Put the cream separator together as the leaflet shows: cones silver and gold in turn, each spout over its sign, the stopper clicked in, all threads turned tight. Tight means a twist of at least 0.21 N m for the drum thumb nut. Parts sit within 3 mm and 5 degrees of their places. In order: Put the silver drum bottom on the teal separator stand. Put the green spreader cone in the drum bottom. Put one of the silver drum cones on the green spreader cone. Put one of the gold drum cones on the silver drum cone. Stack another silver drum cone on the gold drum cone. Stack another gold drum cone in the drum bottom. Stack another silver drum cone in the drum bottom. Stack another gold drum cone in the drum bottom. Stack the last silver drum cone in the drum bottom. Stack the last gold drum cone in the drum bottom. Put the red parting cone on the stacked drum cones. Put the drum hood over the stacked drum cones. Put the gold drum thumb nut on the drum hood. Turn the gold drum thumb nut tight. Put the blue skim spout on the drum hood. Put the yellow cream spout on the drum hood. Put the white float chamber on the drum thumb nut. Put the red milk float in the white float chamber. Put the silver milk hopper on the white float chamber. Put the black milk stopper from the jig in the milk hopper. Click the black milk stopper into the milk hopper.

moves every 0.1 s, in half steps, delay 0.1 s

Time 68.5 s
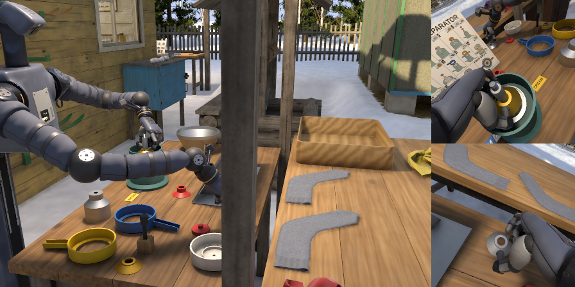C517 R512642533508595530596500473028t516517606i516577607m506543574r490540566l479539559e410590492 L428618611481595477424501565026t516481606i516425607m506457574r490460566l479461560e368584699

hold
R514500497 L500474500
R526500494 L500446500
R521500495 L500424500
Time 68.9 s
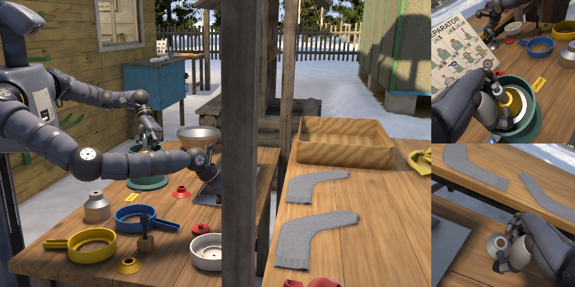C517 R515642533508595530596501473028t516517606i516577607m506543574r490540566l479539559e412589495 L428613611481595477424501565026t516481606i516425607m506457574r490460566l479461560e369582699

R507502497498500499500 L502418501t500501500i500499500
L507436507500496500500
L518466520500490500500
L538502540500482500500
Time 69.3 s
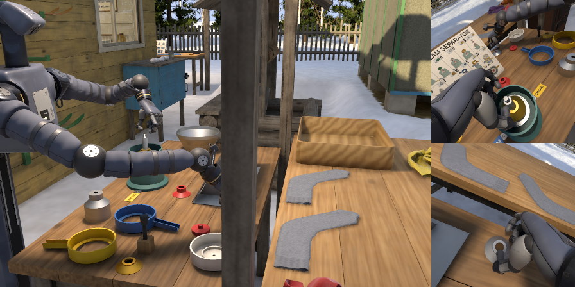C517 R516642532508595530596500473028t516517606i516577607m506543574r490540566l479539559e412588496 L431599614482595476421501561027t516482606i516424607m506457574r490460566l479461560e371578700

L554526556500474500500
L564542566500468500500
L567550568500466500500
L566554567500466500500
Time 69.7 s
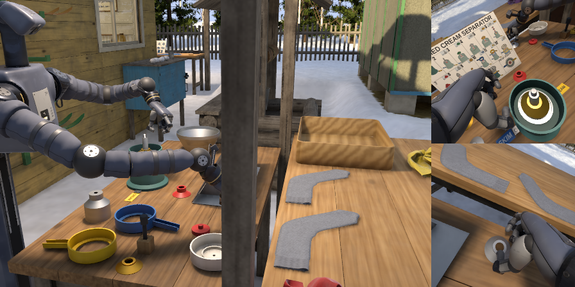C517 R516642532508595530596500473028t516517606i516577607m506543574r490540566l479539559e412588496 L443607626487595472410501544027t516482606i516424607m506457574r490460566l479461560e367579701

L566556567500466500500
L566556567500466500500
L566558567500466500500
L564558566501466498500
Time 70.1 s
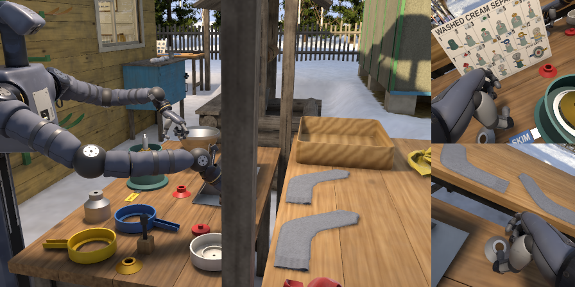C517 R516642532508595530596500473028t516517606i516577607m506543574r490540566l479539559e412588496 L459621643495595469401500517027t516482606i516424607m506457574r490460566l479461560e367582700

L562558565503466499500
L562558565500466500500
L565558564500466500500e524518480
L563556560501468498500
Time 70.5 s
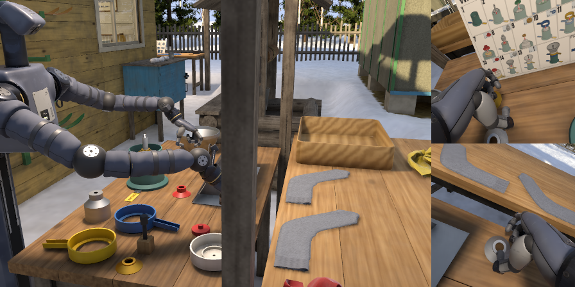C517 R516642532508595530596500473028t516517606i516577607m506543574r490540566l479539559e412588496 L473634657502595469400499492027t516482606i516424607m506457574r490460566l479461560e371586696

L558552557501470498500
L544544545501476498500
L532528532501482498500
L517512514
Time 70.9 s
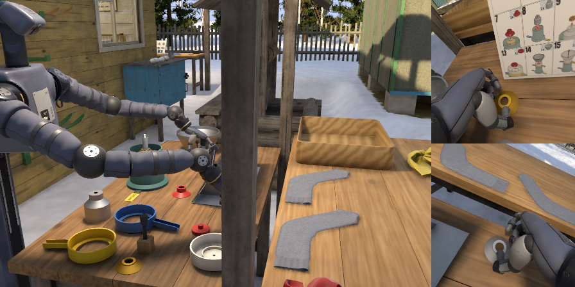C517 R516642532508595530596500473028t516517606i516577607m506543574r490540566l479539559e412588496 L482642666507595470403500477027t516482606i516424607m506457574r490460566l479461560e376590692

hold
hold
hold
R498518499
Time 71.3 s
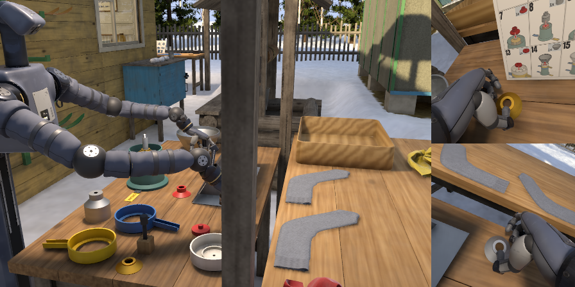C517 R516642532509595530596500473028t516517606i516577607m506543574r490540566l479539559e412588496 L482642666508595470403500476027t516482606i516424607m506457574r490460566l479461560e376590691

R497538501
R497544501
R500536500 L500500500
R500520500
